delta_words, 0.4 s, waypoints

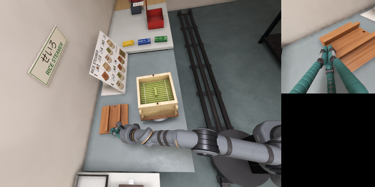R -301 782 215, -80 53 27, 2 -43 90, 4. Base. Camera 813, -13 85 51, 99 16 0

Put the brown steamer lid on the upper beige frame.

R right 36 down 3 near 45 ccw 9 tipright 1 open 3 B500500500
